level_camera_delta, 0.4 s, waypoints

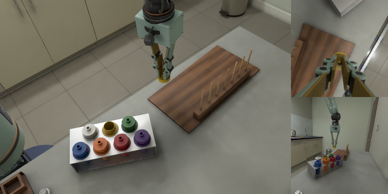R 5 666 631, 2 100 1, -83 1 56, 14. Base. Camera 1633, -7 79 61, 100 9 0

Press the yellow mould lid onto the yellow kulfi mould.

R390495399499500502494 B500500500
